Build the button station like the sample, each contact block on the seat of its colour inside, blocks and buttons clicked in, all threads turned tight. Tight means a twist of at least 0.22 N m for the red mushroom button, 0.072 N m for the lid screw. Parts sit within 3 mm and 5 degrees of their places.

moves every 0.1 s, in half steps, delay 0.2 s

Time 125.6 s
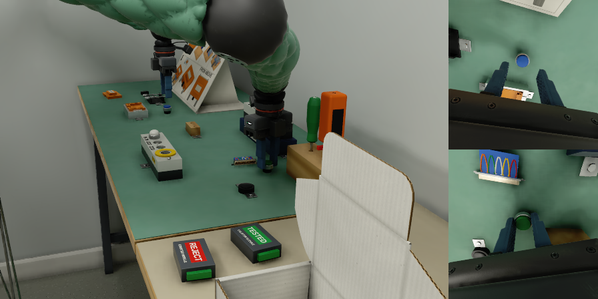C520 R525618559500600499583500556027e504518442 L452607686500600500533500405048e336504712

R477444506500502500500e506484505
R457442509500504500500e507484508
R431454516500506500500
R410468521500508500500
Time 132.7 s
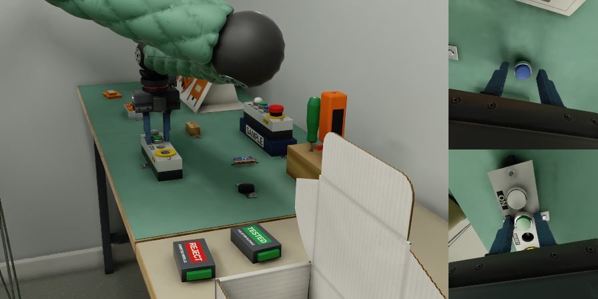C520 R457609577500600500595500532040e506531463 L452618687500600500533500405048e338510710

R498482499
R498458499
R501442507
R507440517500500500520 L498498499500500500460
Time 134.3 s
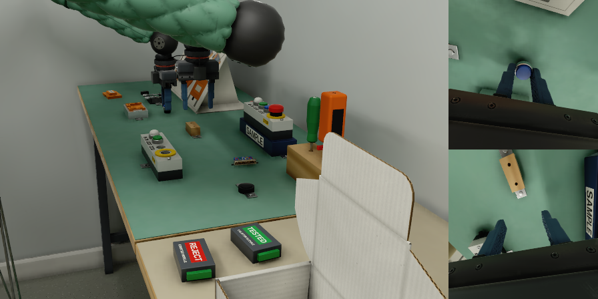C520 R484599624499600499598501520060e509530501 L452615686500600500533500405026e338509711

R565502587501508498500 L504462417500472500500e531498491
R572502582503508499500 L506470400500464500500e542500488
R581502575503508499500 L507474391502460501500
R588504565501508498500 L507478389500460500500
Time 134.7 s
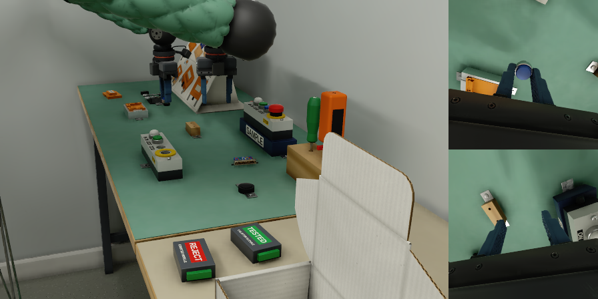C520 R498600643499600499599501514060e506530517 L453607671501600500549499413026e341506710

R588504552501508498500 L507478389499460502500
R584504543501506498500 L507478386499460502500
R564508528501504498500 L507476391500462500500e558512476
R543514517501504498500 L507478391500460500500
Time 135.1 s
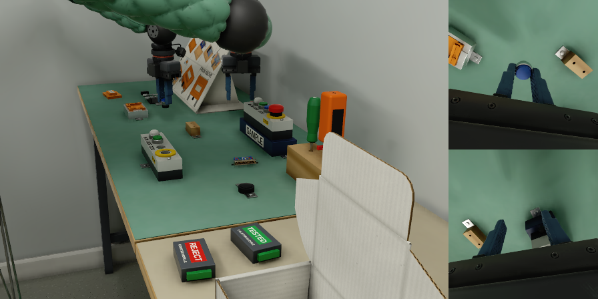C520 R516602655499600499600501509060e503528529 L455603648500600500572500431026e350508707

R523514507 L507476386500458500500
R509506500 L506478388500460500500
L507478391500460500500
L507480389498460499500
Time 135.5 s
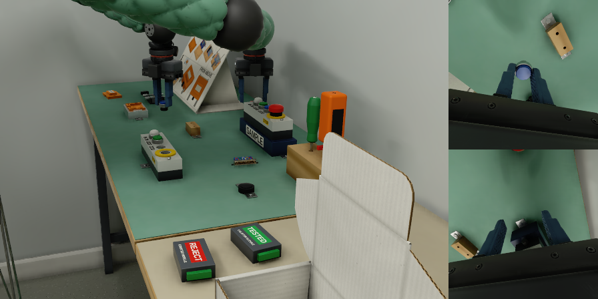C520 R522604658500600499600500507060e502529533 L456599626500600500589500454026e361511702

L507482391498460499500e564522459
L507482391500460500500
L506484393500460500500
L507488391500460500500
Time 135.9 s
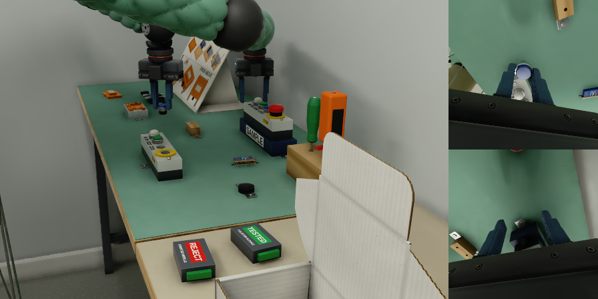C520 R522604657500600499600500507060e502529533 L458595603500600500598500481026e374514693

L505492390500460500500
L505494390500460500500
L506506402498464499500
L503522416498468499500
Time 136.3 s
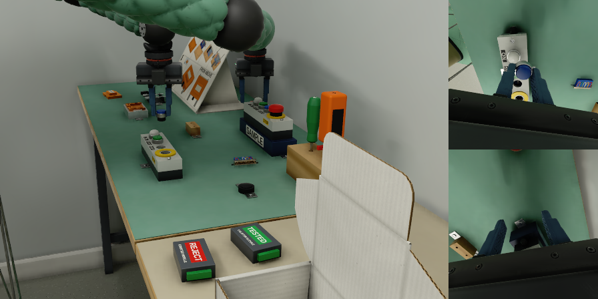C520 R522604657500600500600500507060e502529533 L459594581500600500600500510026e387521682

L500536444500472500500e525538459
L499540472500478500500
L497528492501488498500
L496514498498494499500
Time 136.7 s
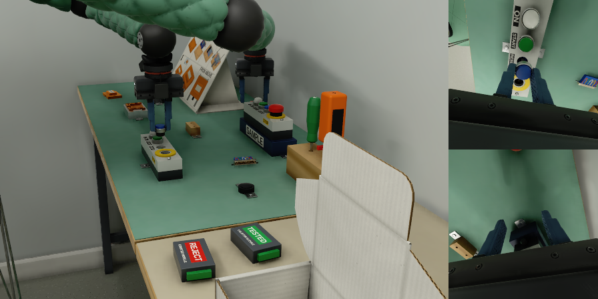C520 R522604657500600500600500507060e502528533 L460600568500600500595500530026e393528673

hold
L497496501500500500500
hold
L498496499
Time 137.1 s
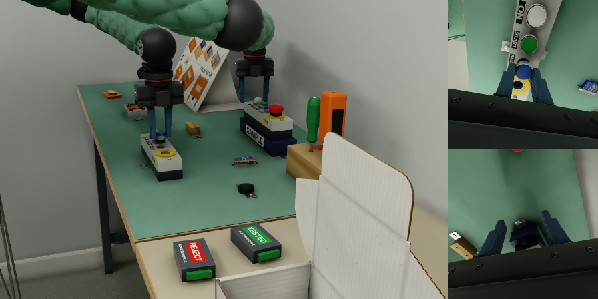C520 R522604657500600499600500507060e502528533 L460603568500600499595500533026e393530672

hold
hold
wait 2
L496506500
L496514500
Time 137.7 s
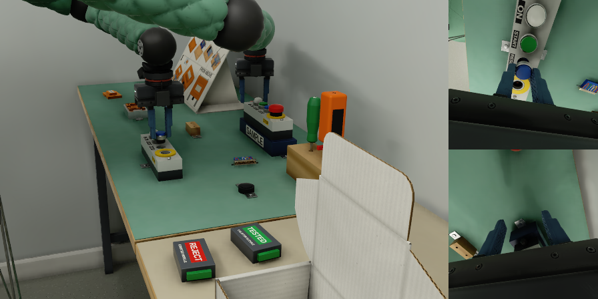C520 R522604657500600500600500507060e502528533 L460602568500600500595500532026e393530672

L496514498
L496510498
L496506500
L497506501
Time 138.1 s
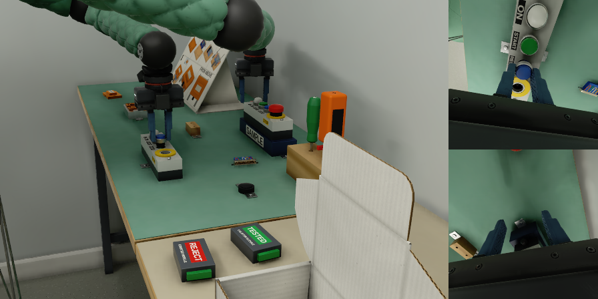C520 R522604657500600500600500507060e502528533 L460605568500600500595500532026e393532672

L497506501
L497510501
L496516500
L497522501
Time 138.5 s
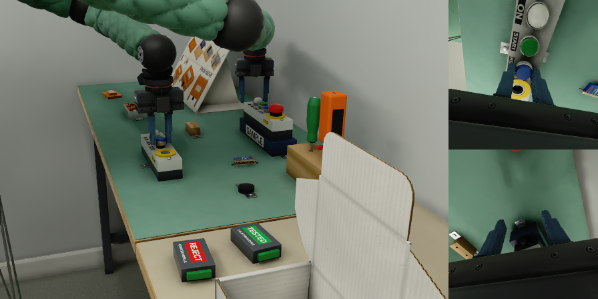C520 R522604657500600500600500507060e502528533 L460606568500600500595500532026e392532671

L497526501
L497528501
L497524501
L497522501
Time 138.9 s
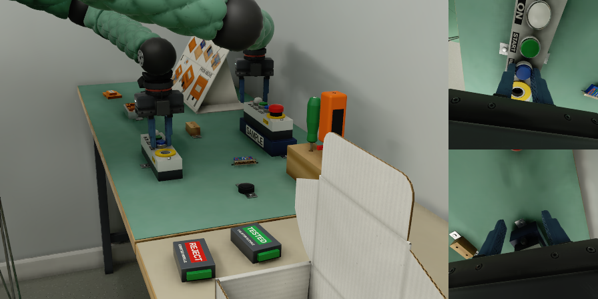C520 R522604657500600500600500507060e502529534 L460608567500600500595500532027e392534671

L497514501
L497504501
L496498500
L496492500
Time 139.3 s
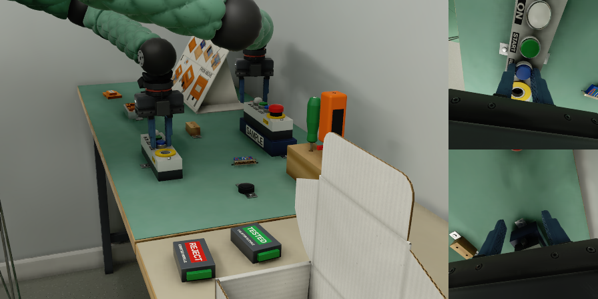C520 R522605657500600500600500507060e502529534 L460608567500600500595500532027e392534671

hold
hold
L496496500
hold
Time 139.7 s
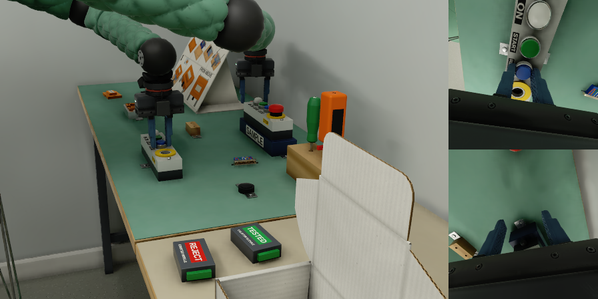C520 R522605657500600500600500507060e502529533 L460608567500600500595500532027e392534671

hold
hold
L496496500500500500514
hold
hold
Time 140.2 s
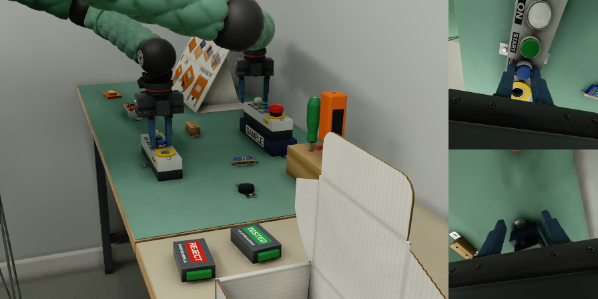C520 R522604657500600500600500507060e502528533 L460608567500600500595500532027e392534671

hold
L497490501
L498468499
R498496508 L495452502
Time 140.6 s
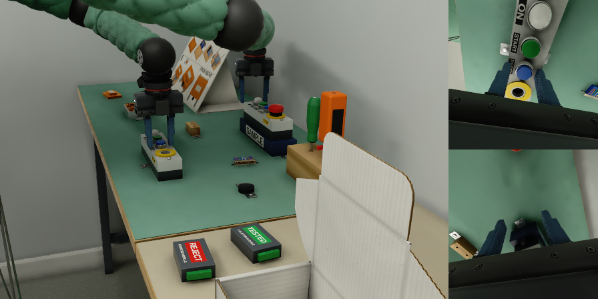C520 R522604657500600500600500507060e502528533 L460608568500600500595500532041e392533671

R499494529500496500500 L486454506
R499490555500492500500 L470464514
R501488581500488500500 L449472525
R503488594500488500500 L430476536
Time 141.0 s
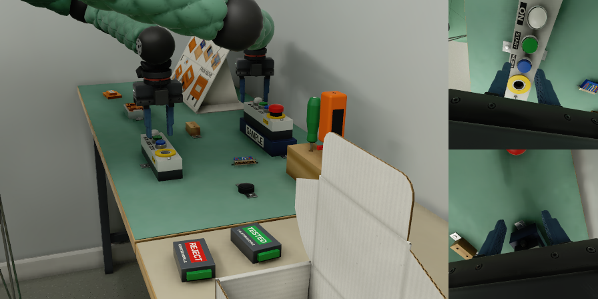C520 R522604661499600500600501509060e500528540 L459600568500600500595500532041e391529675

R502490593501488498500 L415478544
R502494580501488498500 L405474545e433482560
R500504552501492498500 L403474545
R501510528501494498500 L403472545
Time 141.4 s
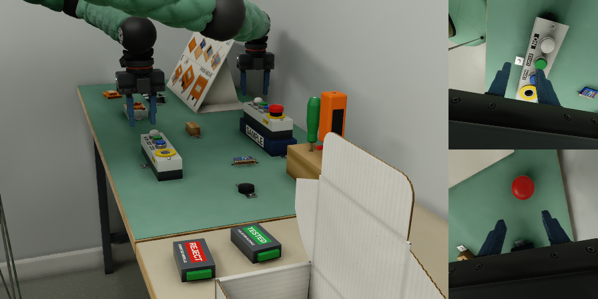C520 R524603682499600499598501518060e490525560 L442595578501600500595500532041e380527685

R500506509 L406474544
L410476544
L423482537
L435490530
